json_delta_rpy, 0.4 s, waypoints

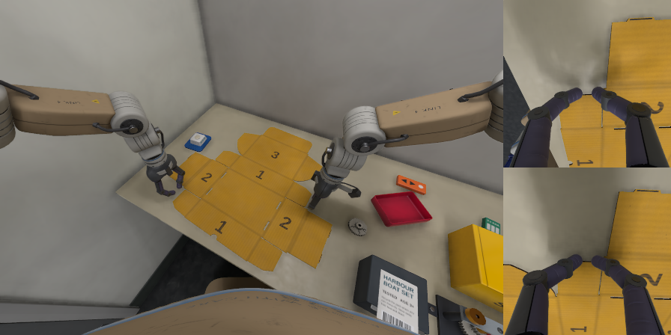R 389 -203 26, 3 5 -100, -84 54 0, 11, tips 0 -14 146, 0 13 146. L 435 263 26, -3 -4 -100, 84 -54 0, 12, tips 0 14 146, 0 -14 147. Base. Head 0 52. Camera 97 0 574, 62 0 -79, 0 -100 0

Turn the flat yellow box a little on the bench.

{"right": {"position": {"x": 0.4, "y": 0.3, "z": -7.2}, "thumb": {"thumb_x": 0.0, "thumb_y": -0.5, "thumb_z": -0.1}, "index": {"index_x": 0.0, "index_y": 0.8, "index_z": -0.1}}, "left": {"position": {"x": 0.7, "y": 0.2, "z": -6.5}, "grip": 0.10, "thumb": {"thumb_x": 0.0, "thumb_y": -0.2, "thumb_z": 0.3}, "index": {"index_x": 0.0, "index_y": -0.4, "index_z": 0.1}}, "base": {"forward": -0.1, "left": -0.1, "turn_left": 0.0}}
